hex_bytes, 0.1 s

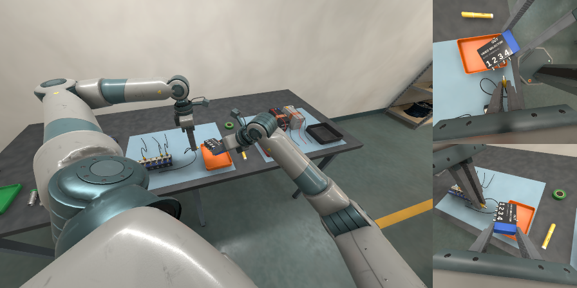R 20 477 428, -43 81 39, 82 17 55, 60. L -102 474 443, 10 98 -16, 22 -18 -96, 11. Camera 632, 0 72 70, 100 0 0

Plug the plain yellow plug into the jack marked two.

80A8068068008008009CA7E180F8027777F66E7FFF
